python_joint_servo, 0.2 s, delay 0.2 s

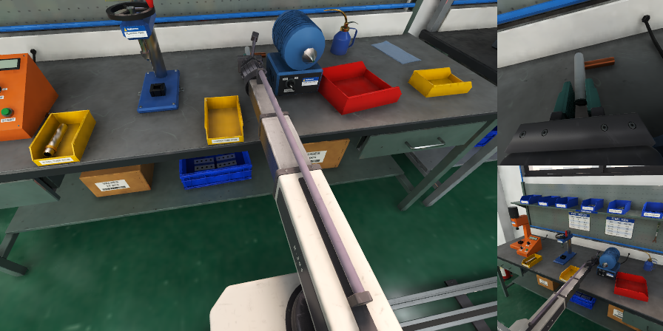R joints 0 175 175 -32 -13 -147, 979 -15 50, 98 -11 -19, -11 -99 0, 20. Torso joints 415. Base. Camera 31 156 492, 63 -11 -76, -18 -98 0
arm.servo_j([-0.007, 0.175, 0.175, -0.560, -0.225, -2.574])
arm.gripper.move(0.020)
torso.move(0.415)
base.move(0.000, 0.000, 0.000)

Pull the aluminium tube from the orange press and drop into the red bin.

arm.servo_j([-0.006, 0.182, 0.182, -0.572, -0.228, -2.562])
arm.gripper.move(0.000)
